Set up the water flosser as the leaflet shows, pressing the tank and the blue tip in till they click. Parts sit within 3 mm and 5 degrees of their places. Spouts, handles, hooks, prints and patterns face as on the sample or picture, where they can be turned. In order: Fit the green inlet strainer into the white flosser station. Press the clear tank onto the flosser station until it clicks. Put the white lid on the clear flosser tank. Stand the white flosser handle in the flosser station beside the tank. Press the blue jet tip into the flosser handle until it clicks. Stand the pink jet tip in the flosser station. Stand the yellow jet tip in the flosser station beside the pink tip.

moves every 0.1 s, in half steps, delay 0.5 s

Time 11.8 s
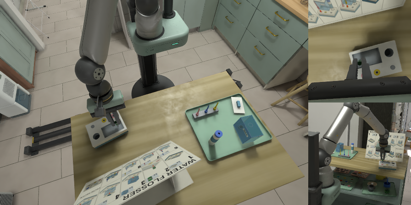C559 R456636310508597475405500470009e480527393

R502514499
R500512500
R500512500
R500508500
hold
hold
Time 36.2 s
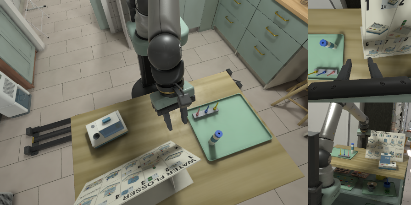C559 R516617298516592463408500461040e503523401

R548516493e539518497
R522510496e527512501
Re512504501
hold
hold
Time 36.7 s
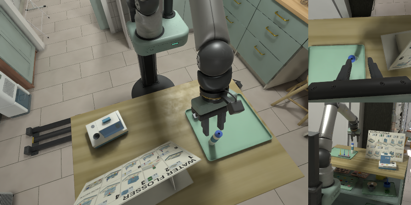C559 R542620294515591460406500465040e518529398

hold
R500512500
R498524501
R498534501
R500532500
R502526499
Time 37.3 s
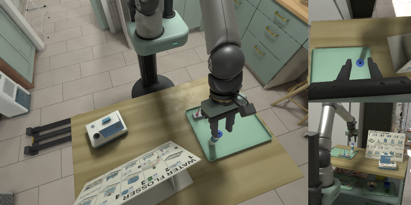C559 R545622294515590460406500465040e521531398

R501520502
hold
R500502500
hold
R500500500500500500479
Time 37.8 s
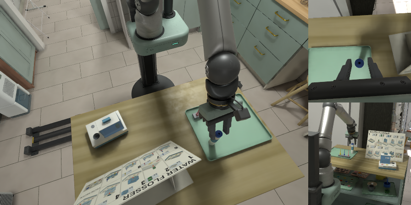C559 R544629294515590460406500466040e522533396

hold
hold
hold
hold
R500500500500500500495
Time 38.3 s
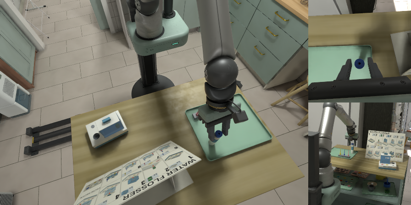C559 R544631294515590460406500465022e522533395

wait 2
R500482500
R496464500500502500500
R476446500500512500500e506484526
R453438502500522500500e514482535
R427440505500526500500e510480535
R410450507500526500500e506484528
R401458505500526500500e496484520
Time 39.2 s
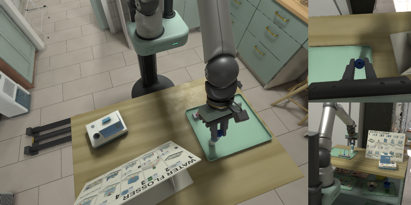C559 R544627294515590460406500466022e522532397

R399464506500526500500e493486514
R397468506500526500500e493492510
R399470506501524502500
R397470506501524502500
R396472505500524500500e492498497
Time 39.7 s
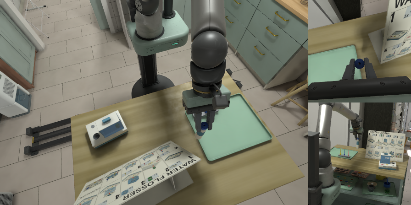C559 R524612295506590457401501488022e523527405

R395474507500524500500e494502492
R397478506501522502500
R394478505500524500500
R394478505498524501500
R395482507498524501500e486510475
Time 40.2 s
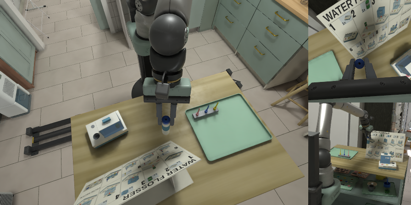C559 R495604297496590457401501512022e520525406

R395486507500526500500e493518466
R394488505501526502500e483520464
R392492506501528502500e474520464
R398504508500530500500e483530455
R411520504500530500500e494540450
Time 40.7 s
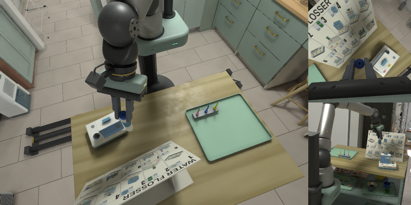C559 R466598298486590459406501534022e515526401

R448548502500522500500e499536461
R478570501498510501500e503528474
R496578502e507522481
R501576502e503520483
R503558501e500516487
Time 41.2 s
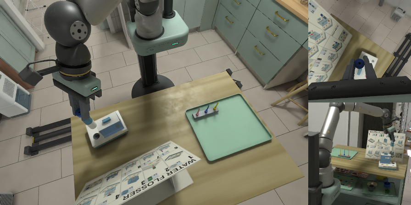C559 R439598300476591465418501558022e511534389

R502536499e498510490
R500516500e497504495
Re499500498
hold
hold
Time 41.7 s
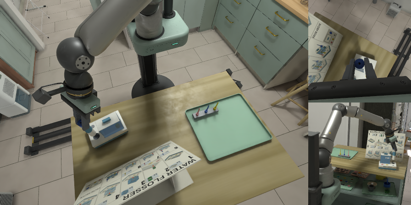C559 R436617300474590466421501561022e511540384

R500510500503500501500
R501518502
R500518500
R500512500
R500514500
R501516502
